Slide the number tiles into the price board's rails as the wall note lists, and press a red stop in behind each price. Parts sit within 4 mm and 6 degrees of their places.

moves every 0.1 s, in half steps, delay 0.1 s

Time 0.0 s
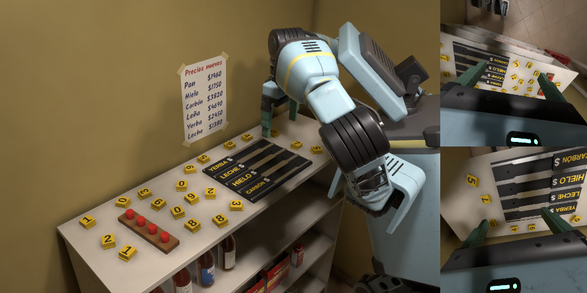C531 R551642548501600500432501427110e623601572 L539613466500600500432500427110e559582395

hold
B500502499
B499506496
B498512492
B498518488
B497524485
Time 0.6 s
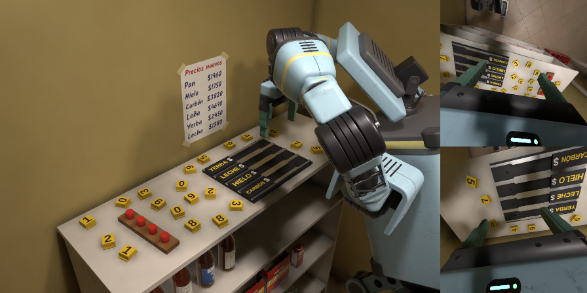C531 R551642547500600500430500428110e622601571 L537613465499600500431500428110e557582394

B497528482
B497531480
B496534479
B496535478
B496536477
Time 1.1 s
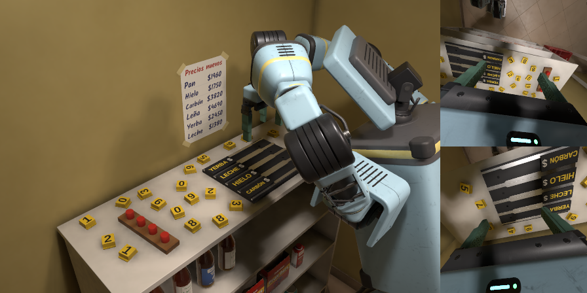C531 R546642541500600500425500433110e620601560 L526613460500600500426500433110e542582388

B496535477
B496533479
B497530481
B497526483
B498521486
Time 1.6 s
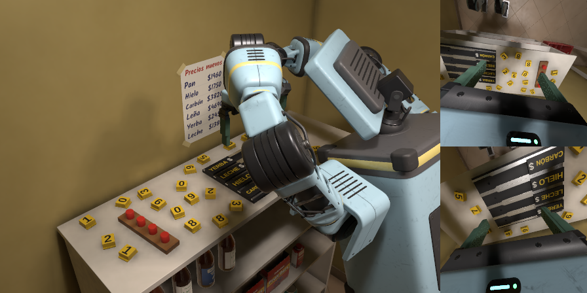C531 R540642534501600500420501440110e615601547 L514613455500600500421500439110e524582383

B498516489
B499510493
hold
hold
hold
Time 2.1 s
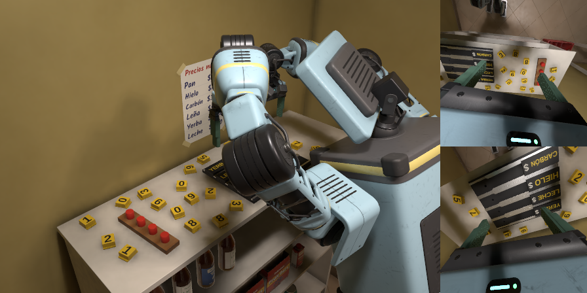C531 R538642532501600500419501442110e613601542 L510613454500600500419500442110e516582381

hold
hold
R502502504500508500460 L496506496500498500460
R509506512500520500460 L492516492500496500460
R523516529500544500460 L481540479500490500460
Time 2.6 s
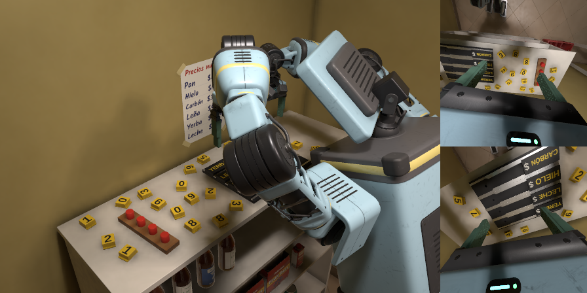C531 R539643533501600500416501445101e614601542 L510614453500600500420500441100e516582381

R534526546500568500460 L468564462500484500460
R543536560500584500464 L456584452500480500466
R551540569500594500500e558496535 L451596445500478500500e465580444
R554540575500598500500e560494531 L449600441500478500500e465592442
R554538573500596500500e557496527 L451598441500478500500e467602446
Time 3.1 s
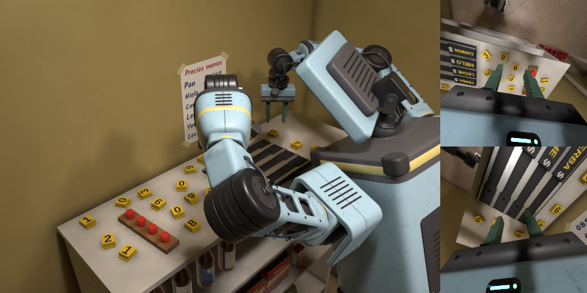C531 R550651547501600500401501513044e625600550 L499635442500600500430500428044e509596369

R549536565500586500500e549500523 L457590450498480500500e476596455
R543534556500578500500e541502518 L460582456498484500500e504560460
R543532558500578500500e539502516 L458578456498482502500e542504458
R547534564500586502500e541502514 L455586448500480502500e556482459
R552540571500594502500e543508518 L455592444500478500500e548492466
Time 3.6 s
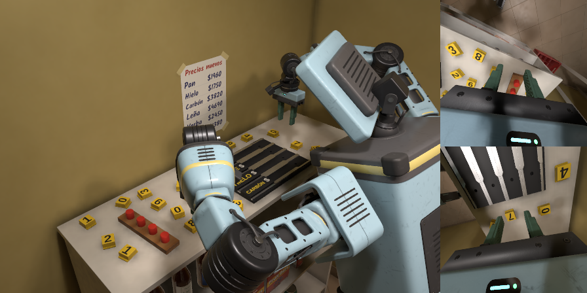C531 R563661564500600500440500580044e638600556 L488659429500600500444500417044e508614357

R554542573500598500500e545522524 L457586448500480500500
R554542573500598500500e543528526 L464568460498484502500
R554540575500598500500e539532526 L477540477498490502500
R552540571500596500500e533526520 L491520489500494500500
R547536562500588500500e531528518 L498506496
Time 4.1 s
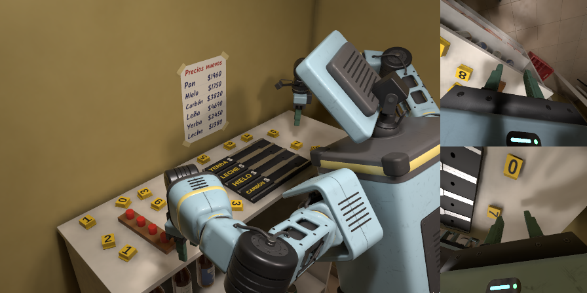C531 R577672584500600500526500596044e650606562 L479676419500600500456500410044e515613351

R535528550500574500500e525528515
R523518529500546500500e514516509
R509508514500522500500e508506502
R502500504500508500500
hold
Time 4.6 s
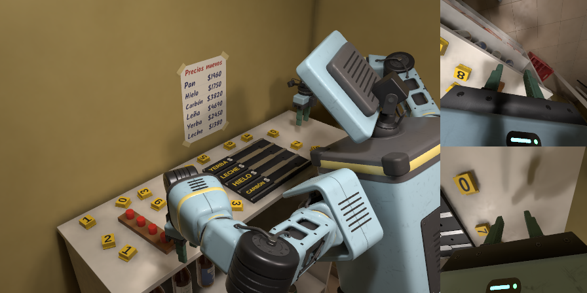C531 R584677593500600500568500574044e655611565 L479677418500600500457501410044e516613351

hold
hold
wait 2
Le494516496
Le488538491
Le487548489
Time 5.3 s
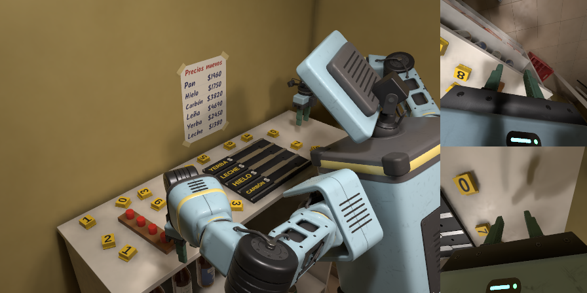C531 R584677593500600500568500573044e655611565 L479677419500600500457501410044e515615351

Le486548491
Le486546493
L500502500e486544495
Le488542495
Le488540499
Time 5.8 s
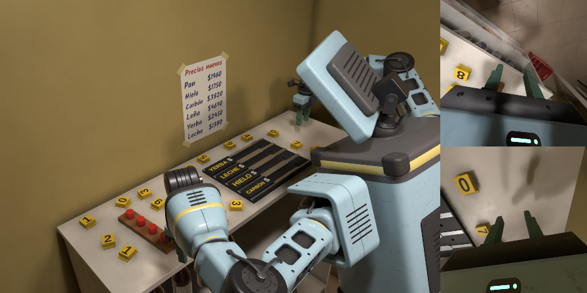C531 R584677593500600500568500573044e655611565 L479677418500600501457501410044e512627349

Le488538501
Le490536501
Le490532503
Le490532503
hold
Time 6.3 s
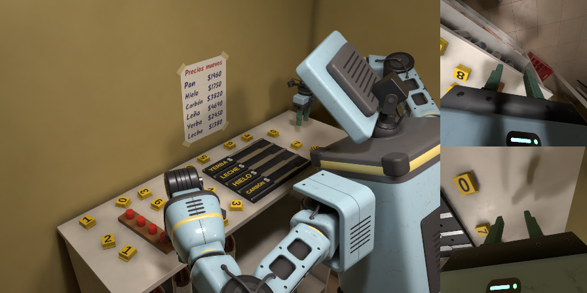C531 R584677593500600500568500573044e655611565 L479677418500600500457500410044e509637349

hold
hold
L494500504
L482502507
L453504514500502500500
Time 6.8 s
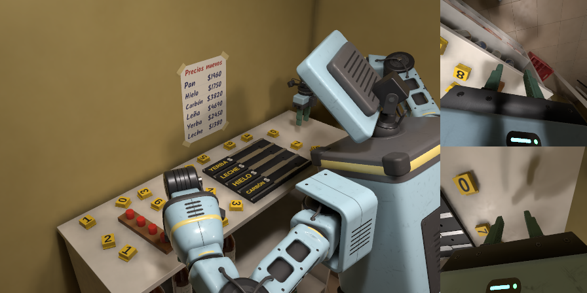C531 R584677593500600500568500573044e655611565 L478677419500600500457500410044e507639349

L425506522500506500500
L400508531500506500500
L386508534500506502500
L384508534500506502500
L390508532498506502500
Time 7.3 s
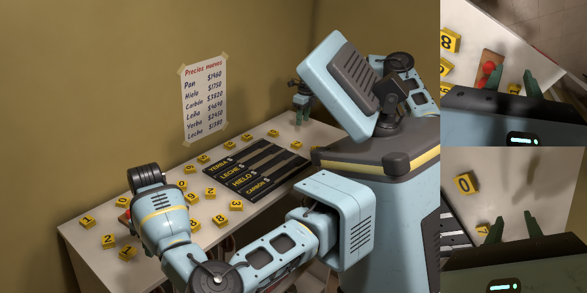C531 R584677593500600500568500574044e655611565 L454678426501600500453501412044e496641360

L415508526498506502500
L441508519500504502500
L470506508
L488506501
hold
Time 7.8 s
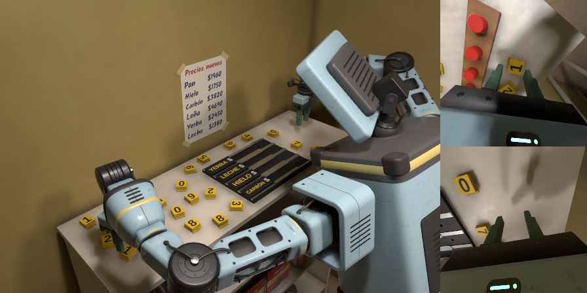C531 R584677593500600500568500574044e655611565 L437680431500600500450500414044e486644374

L500502500
hold
hold
hold
L498506498
L498514496
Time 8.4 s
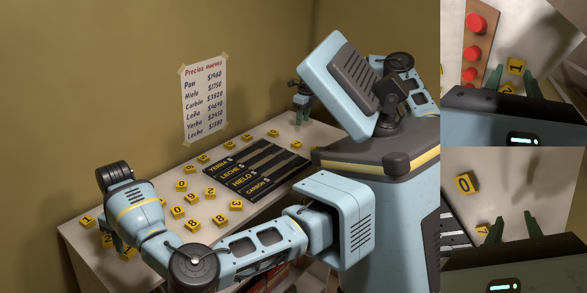C531 R584677593500600500568500573044e655611565 L437681431500600500450500414044e486644374

L498524494
L498528496
L500522498
L500512500500500500480
hold
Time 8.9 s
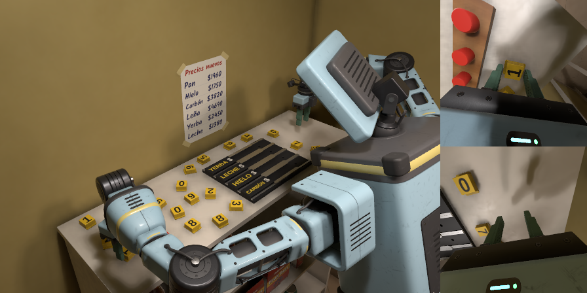C531 R584677593500600500568500574044e655611565 L437687430500600500450500414044e487644373

hold
hold
L500498500
L500486500
L502472502
L506450506500498500500
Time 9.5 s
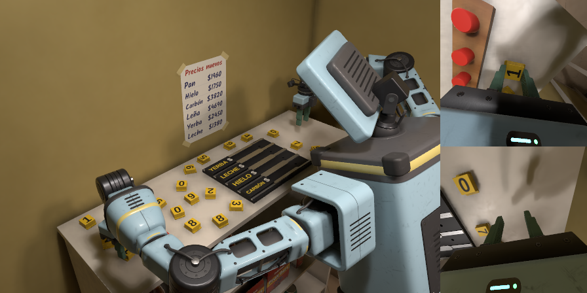C531 R584677593500600500568500573044e655611565 L437686430500600500450500414033e487644373

L515436515500494500500
L540448538502488498500
L565472561502480498500
L586490579502474498500
L597498591502472498500
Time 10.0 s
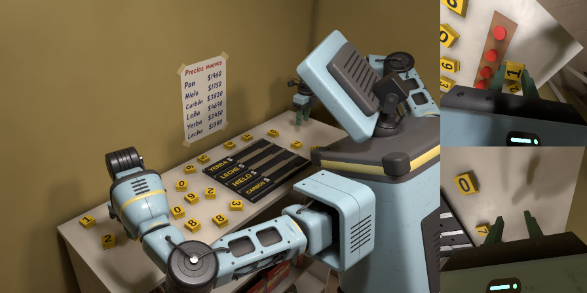C531 R584677593500600500568500574044e655611565 L445674438500600501458501409033e485643376

L601502595504470498500e480500539
L603502595504470498500e479498549
L603498593504470498500e477500563
L603500595504470496500e476502577
L601502595504470498500
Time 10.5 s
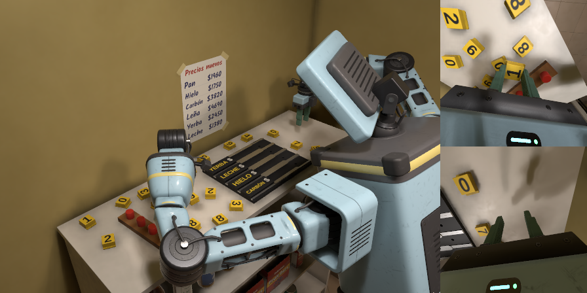C531 R584677593500600500568500574044e655611565 L472673463500600503484503401033e480644388

L603500595504470498500
L603500595504468498500
L601500595504468500500e494496616
L599500593504470500500e504482618
L599500593504470500500e514470619
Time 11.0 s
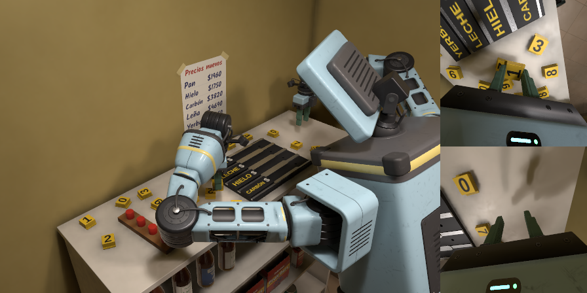C531 R584677593500600500568500573044e655611565 L499673489499600507512507401033e475645416

L599500593504470500500e524472619
L601500595504470500500e536480624
L599500593504470500500
L601500593504470500500
L601500593504470500500
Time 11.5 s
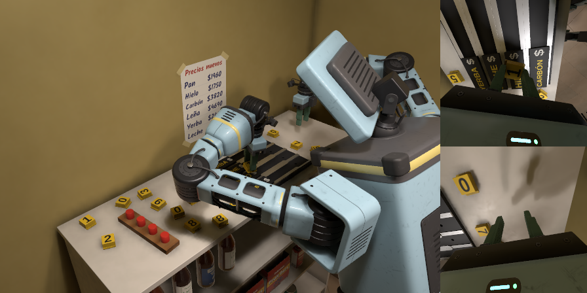C531 R584677593500600500568500574044e655611565 L527673514496600509539510408033e483638450

L599500593504470502500
L597500593504470502500
L590502587504472502500
L573508568502476502500
L548516547502482500500
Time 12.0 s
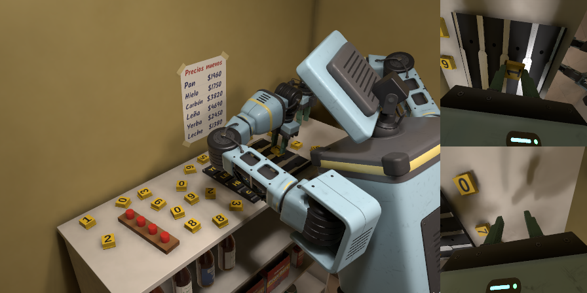C531 R584677593500600500568500573044e655611565 L553674539492599510562513423033e505635478

L523520525
L506520508502498500500
L500514500
L500508500
L500504500
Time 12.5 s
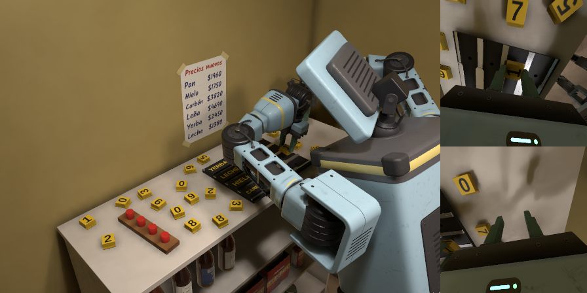C531 R584677593500600500568500574044e655611565 L560678545490599510568514428033e513637484

hold
hold
hold
L496504498
L494510496502498500500
L494516496
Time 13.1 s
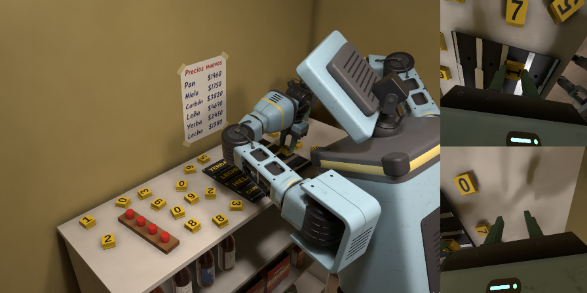C531 R584677593500600500568500573044e655611565 L560679545490599510568514428033e512637484

L498518498
L502514498
L504506498496502496500
L502504498489500487500
L498506500483500483500
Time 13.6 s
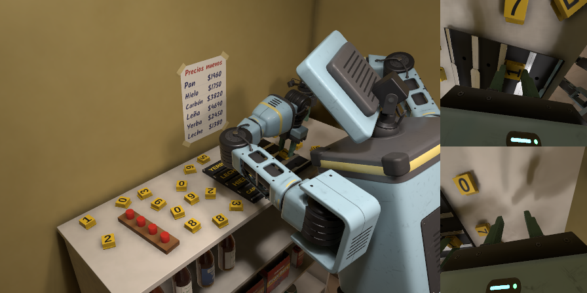C531 R584677593500600500568500573044e655611565 L559682544491599510568513428033e511639483

L498508500487500487500
L500506502
L500504502
hold
L500504502500500500500
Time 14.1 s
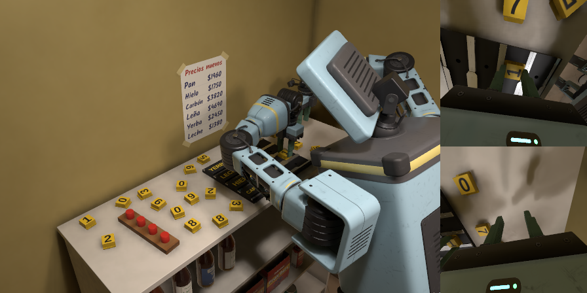C531 R584677593500600500568500573044e655611565 L559683544500600501569501428033e512641484

hold
L498504500
L494504496
L487504489
L477504479
L471504472
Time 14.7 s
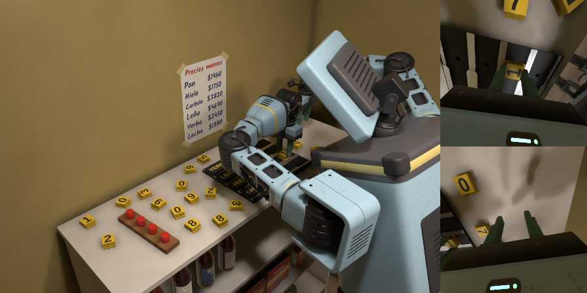C531 R584677593500600500568500573044e655611565 L557683543500600501569501427033e510641483

L471504472
L473504477
L483502485
L490502491500500500511
hold
